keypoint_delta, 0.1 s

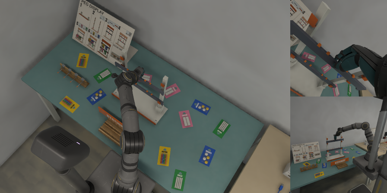R 18 1349 757, 10 99 13, 59 -16 79, 3, tips 12 32 104, 20 47 106, 4 47 105. Base. Camera 2453, 3 90 43, 100 -4 0

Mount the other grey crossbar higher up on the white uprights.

R504500505503500504498501497t502519492i497490495m500492496 B500500500
